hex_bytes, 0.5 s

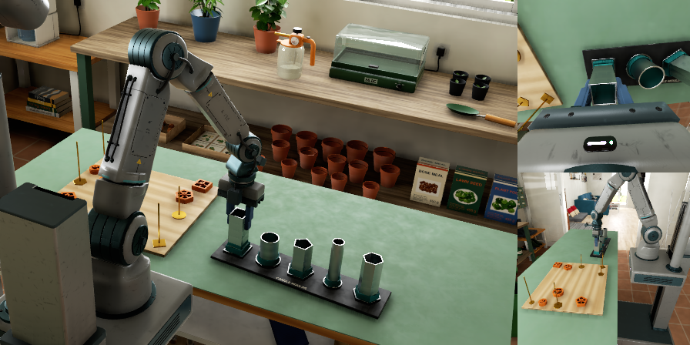R 7 946 1416, 0 100 0, 89 0 -45, 39. Base. Camera 1047, 3 49 87, 100 -6 0

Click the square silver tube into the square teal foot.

7FD80388D800800800FFE800800800
